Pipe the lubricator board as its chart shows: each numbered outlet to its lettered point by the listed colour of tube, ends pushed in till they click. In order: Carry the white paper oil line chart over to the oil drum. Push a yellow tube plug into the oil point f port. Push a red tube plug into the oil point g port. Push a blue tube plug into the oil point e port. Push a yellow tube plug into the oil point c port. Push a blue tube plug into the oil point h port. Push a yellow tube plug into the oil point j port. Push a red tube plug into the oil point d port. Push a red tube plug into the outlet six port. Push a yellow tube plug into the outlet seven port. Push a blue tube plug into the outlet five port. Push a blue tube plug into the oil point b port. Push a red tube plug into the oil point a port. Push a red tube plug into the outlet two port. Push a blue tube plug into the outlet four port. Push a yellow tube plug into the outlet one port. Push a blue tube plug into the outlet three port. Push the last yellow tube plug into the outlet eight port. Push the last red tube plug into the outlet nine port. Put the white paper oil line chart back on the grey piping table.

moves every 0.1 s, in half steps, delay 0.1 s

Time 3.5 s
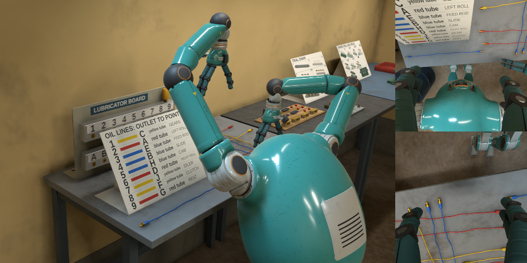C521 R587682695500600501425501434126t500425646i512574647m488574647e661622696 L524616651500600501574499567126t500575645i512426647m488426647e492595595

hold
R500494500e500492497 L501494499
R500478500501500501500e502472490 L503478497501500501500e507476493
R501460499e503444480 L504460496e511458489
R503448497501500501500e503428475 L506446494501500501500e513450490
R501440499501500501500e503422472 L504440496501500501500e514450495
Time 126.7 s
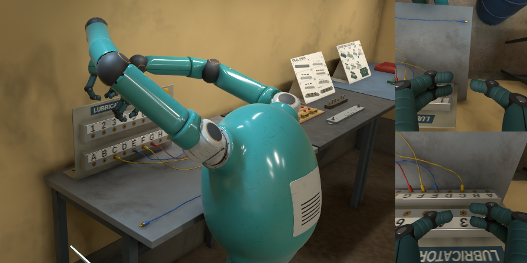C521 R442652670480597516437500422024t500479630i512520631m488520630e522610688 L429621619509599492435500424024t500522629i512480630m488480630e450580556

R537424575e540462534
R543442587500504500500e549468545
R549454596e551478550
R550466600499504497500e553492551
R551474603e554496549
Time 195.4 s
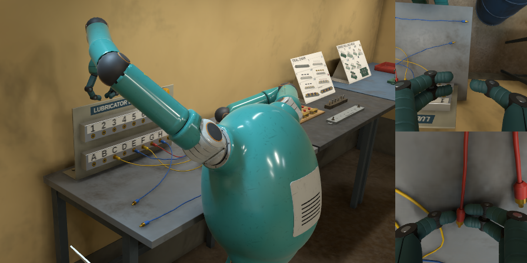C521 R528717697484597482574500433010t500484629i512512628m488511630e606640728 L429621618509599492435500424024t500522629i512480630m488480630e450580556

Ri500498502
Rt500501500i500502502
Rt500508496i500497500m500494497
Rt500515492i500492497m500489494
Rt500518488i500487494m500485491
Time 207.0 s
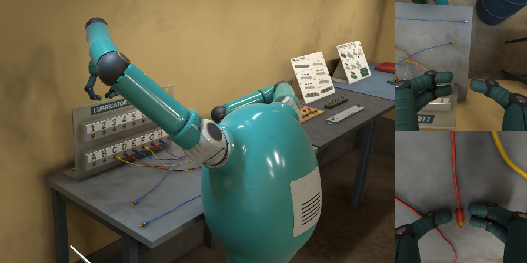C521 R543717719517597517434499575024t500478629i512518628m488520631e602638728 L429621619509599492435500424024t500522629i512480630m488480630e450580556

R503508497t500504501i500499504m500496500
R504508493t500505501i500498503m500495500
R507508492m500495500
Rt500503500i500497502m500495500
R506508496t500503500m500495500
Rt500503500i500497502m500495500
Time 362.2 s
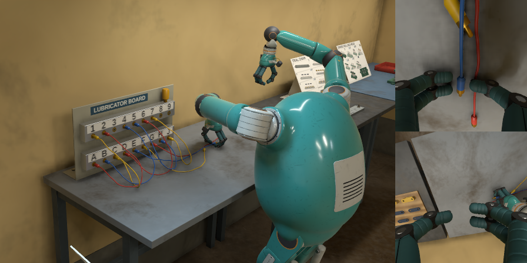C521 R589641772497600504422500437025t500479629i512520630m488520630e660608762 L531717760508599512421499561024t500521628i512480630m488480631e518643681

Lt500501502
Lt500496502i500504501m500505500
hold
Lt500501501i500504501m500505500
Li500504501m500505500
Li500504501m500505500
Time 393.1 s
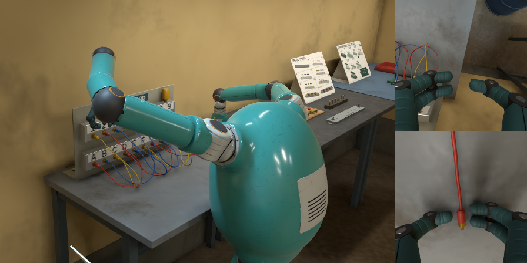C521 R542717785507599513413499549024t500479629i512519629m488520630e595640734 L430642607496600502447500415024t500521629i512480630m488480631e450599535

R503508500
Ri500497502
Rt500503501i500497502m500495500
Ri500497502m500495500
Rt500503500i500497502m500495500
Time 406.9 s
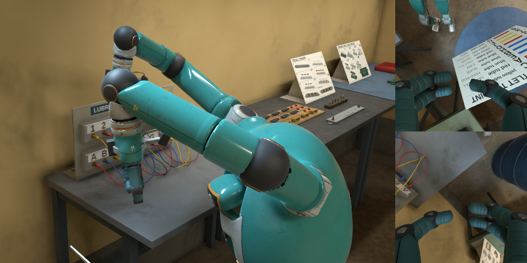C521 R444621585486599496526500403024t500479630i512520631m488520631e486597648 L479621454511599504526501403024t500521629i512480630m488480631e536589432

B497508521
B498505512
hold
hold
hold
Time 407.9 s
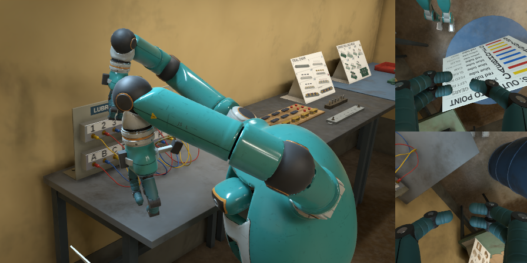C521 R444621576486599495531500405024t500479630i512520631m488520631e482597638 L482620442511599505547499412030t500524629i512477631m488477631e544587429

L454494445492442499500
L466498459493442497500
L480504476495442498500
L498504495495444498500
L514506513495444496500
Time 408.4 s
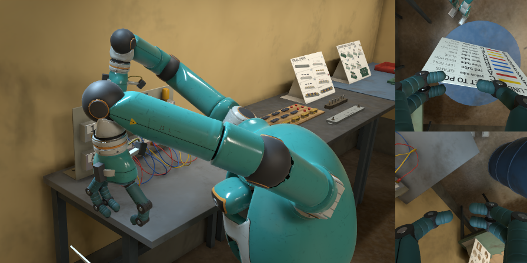C521 R444621576486599495531500405024t500479630i512520631m488520631e482597638 L474620433511599506583494445045t500532629i512470631m488469631e537588434

L529510528498444495500e532486486
L537514536500444496500
L535514524500442496500
L527514503498442495500
L512516473498442495500
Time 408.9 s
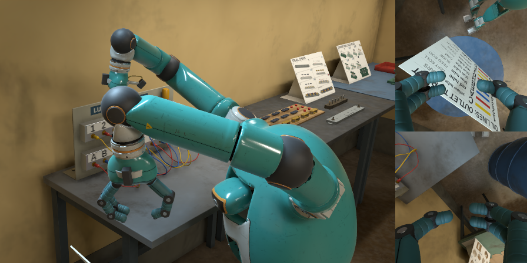C521 R444621576486599495531500405024t500479630i512520631m488520631e482597638 L482623439511599510599489496046t500532629i512470631m488469631e546586430

L496516446496444494500
L483516420494446493500
L474516405494452493500e466512513
L474518405494458493500
L474518410494462493500
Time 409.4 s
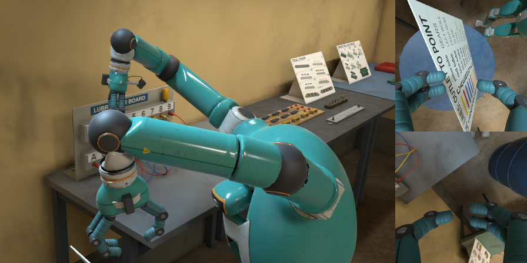C521 R444621576486599495531500405024t500479630i512520631m488520631e482597638 L479628420511599513588484545046t500532629i512470631m488469631e543589429

L484538423494464493500
L495562437493466495500
L501550459495478496500
L501522483
hold
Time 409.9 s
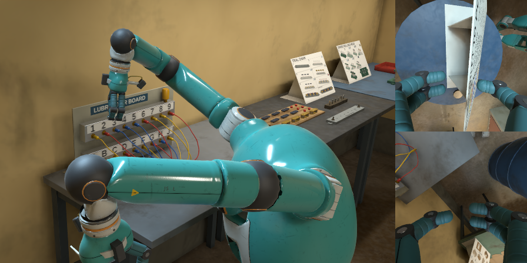C521 R444621575486599495531500405024t500479630i512520631m488520631e481597638 L477639403513598513571482568046t500532629i512470631m488469631e533598430

hold
hold
hold
hold
L498502499
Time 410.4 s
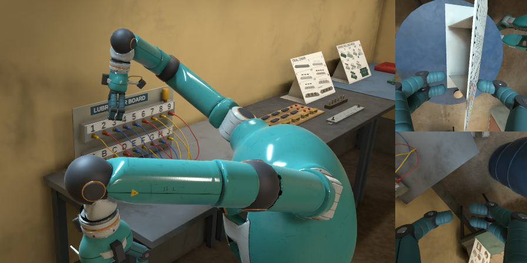C521 R444621576486599495531500405024t500479630i512520631m488520631e482597638 L476639403513598512571482568046t500532629i512470631m488469631e533599430

hold
hold
hold
L522522501500498500500t500496500i500506500m500506500
L545544502t500490500i500511500m500512500
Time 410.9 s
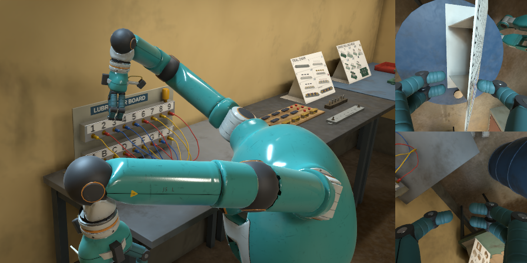C521 R444621576486599495531500405024t500479630i512520631m488520631e481597638 L476639403513598512571482568045t500532629i512470631m488469631e532599430

L551552503t500493500
L540550509i500505500m500505500e559498469
L525538513500498500500t500499500i500503500m500502500
L511518509t500499500m500501500
L504508502t500497500
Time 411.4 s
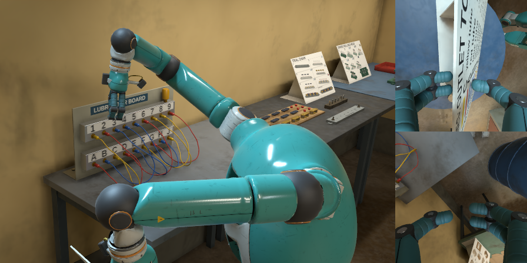C521 R444621576486599495531500405024t500479630i512520631m488520631e482597638 L487651405513598512570482569027t500524630i512480631m488480631e549598420

L501502498502500501500t500500499i500501500m500502500
Lt500497498i500504498m500504498
L500498500t500495500i500505500m500505500
hold
Lt500496501i500504501m500504501
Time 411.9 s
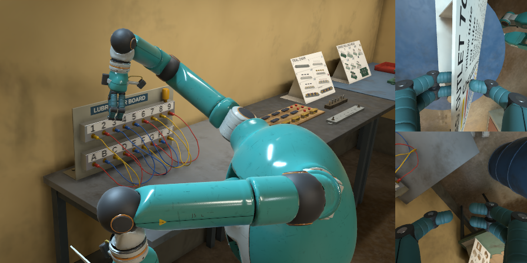C521 R444621576486599495531500405024t500479630i512520631m488520631e482597638 L487652405513598513570482569016t500518629i512485630m488485630e550598420

Lt500497500i500505500m500505500
Lt500496500i500505500m500505500
Lt500496500i500505500m500505500
Lt500496500i500505500m500505500
Lt500496500i500505500m500500499
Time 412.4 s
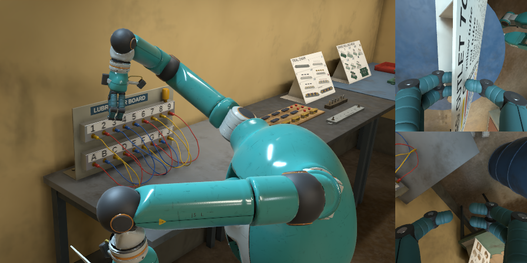C521 R444621576486599495531500405024t500479630i512520631m488520631e482597638 L487652405513598513570482569005t500513630i512491631m488491631e550598420

Lt500496500i500505500m500499500
Lt500498500i500500499
Lt500495496i500505496m500506497
Lt500488491i500511492m500512494
Lt500482486i500517489m500516490
hold
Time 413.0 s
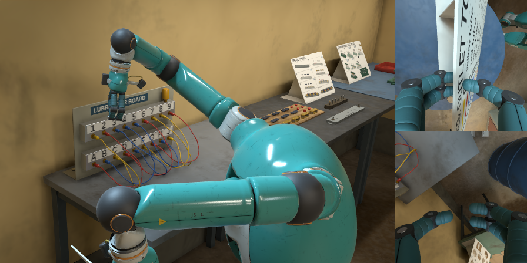C521 R444621576486599495531500405024t500479630i512520631m488520631e482597638 L487652405513598513570482569000t500510629i512493630m488493630e550598420

Li500517489m500515491
hold
Lt500482486
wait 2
L510492511
L523484523
L531478529
L534474532
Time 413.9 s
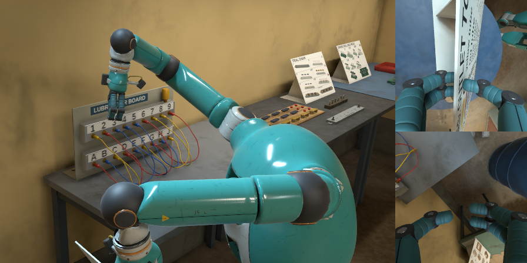C521 R444621576486599495531500405024t500479630i512520631m488520631e482597638 L489650408513598513570481569000t500510629i512494631m488494630e553597419

L534462532
L532448532
L518438530500504500500
L503436532500508500500e495474515
L491448546500514500500e488470521
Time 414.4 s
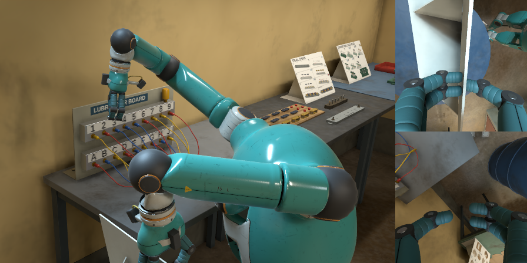C521 R444621575486599495531500405024t500479630i512520631m488520631e482597638 L497637417513598512572482567000t500510629i512495630m488495629e562592419

L486464562500522500500e481478518
L485474570501526498500e475484517
L486480572501526498500e476482520
L484484572500524500500
L484484572502524501500
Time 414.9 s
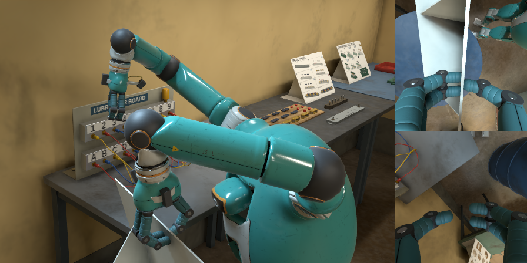C521 R444621575486599495531500405024t500479630i512520631m488520631e482597638 L494629433516598509583482553000t500510629i512495630m488495629e557587424

L485486570502524501500t500482485i500514490m500512492
L486490566500524500500
L489492554500520500500
L490494542503514499500e486488518
L494496524503508499500
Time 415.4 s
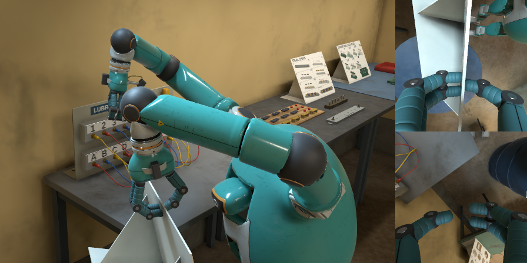C521 R444621576486599495531500405024t500479630i512520631m488520631e482597638 L490626452517598505593482532000t500510629i512495630m488495629e550583430

L499496508
hold
hold
B500500499
B500498495
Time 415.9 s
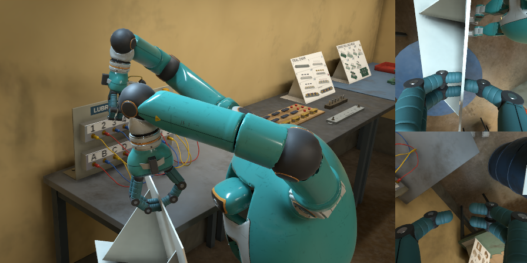C521 R444621576486599495531500405024t500479630i512520631m488520631e482597638 L489626454517598506594482530000t500510629i512495630m488495629e549583431

B499496487
B498494478
B498491468
B497488460
B496486452
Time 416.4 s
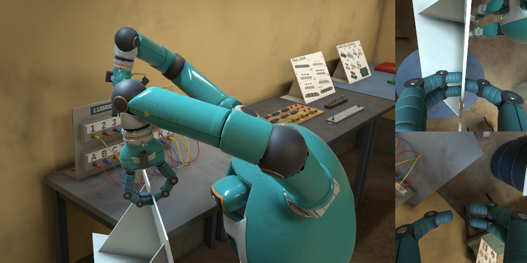C521 R447621589485599497523500403024t500479630i512520631m488520631e491597651 L482626464518598504596482522000t500510629i512495630m488495629e538582437

Lm500512493 B496484445
B496482437
B495481432
B494480428
B493479424
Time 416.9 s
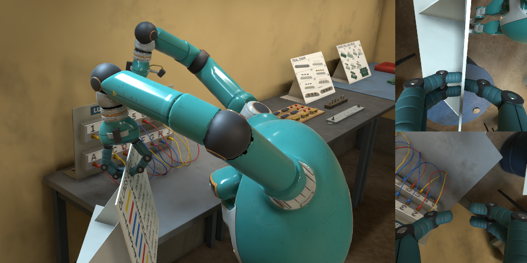C521 R460621626485599500500500400024t500479630i512520631m488520631e519597677 L465626496518598500598482500000t500510629i512495630m488495629e513583459

L502498500500500502500 B493478422
B493478421
B494477419
B494478421
B494478422
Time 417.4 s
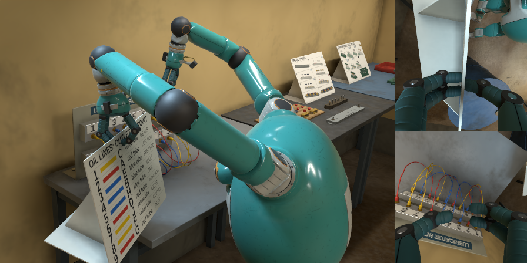C521 R486621664485599504473500404024t500479630i512520631m488520631e552597696 L456626538517598495595482473000t500510629i512495630m488495629e494582485

B494479426
B494480430
B494482435
B495483440
B496485447
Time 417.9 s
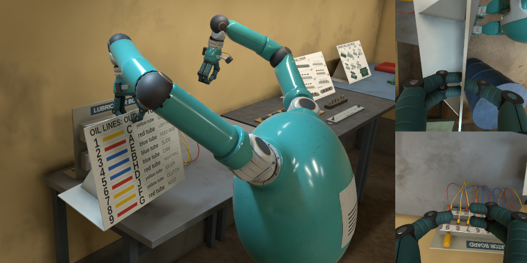C521 R526621696487599508446500416024t500479630i512520631m488520631e602597707 L460626585515598490582482446000t500510629i512495630m488495629e479582526

B497487454
B498490462
B498492471
B498494480
B499497490
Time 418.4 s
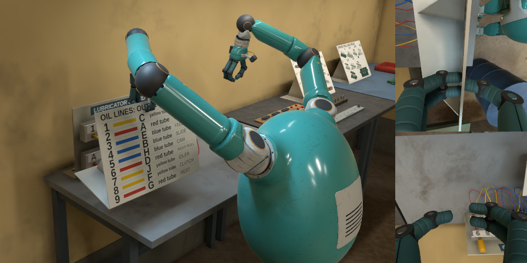C521 R548621707489599510434500425024t500479630i512520631m488520631e622597707 L466626607513598488573482434000t500510629i512495630m488495629e477583544

hold
Lt500482484i500514491m500511494
hold
hold
hold
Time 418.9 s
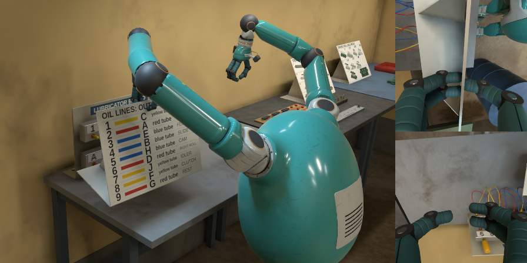C521 R550621708489599510433500426024t500479630i512520631m488520631e623597707 L467626608513598488573482434000t500510629i512495630m488495630e477583544

hold
hold
hold
L515504514
L530512528
